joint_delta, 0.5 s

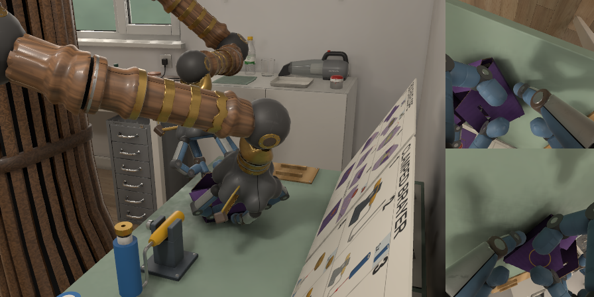R joints 37 70 -106 78 105 -74 -99, 630 -103 22, -37 35 -86, -62 59 51, 15, tips 0 0 178, 34 0 133, 0 34 132, -34 0 132. L joints 52 51 -114 125 32 -81 58, 499 19 25, 27 -21 -94, -88 34 -33, 15, tips 0 0 179, 34 0 132, 0 -34 133, -34 0 132. Torso joints 416. Base. Camera 1005 -828 475, -46 82 -35, 88 48 -2

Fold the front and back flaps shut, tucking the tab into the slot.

R497500502501500500504499t500500500i500500500m500500500r500500500 L410501626391709421475499t500500500i500500500m500500500r500500501 B500500500
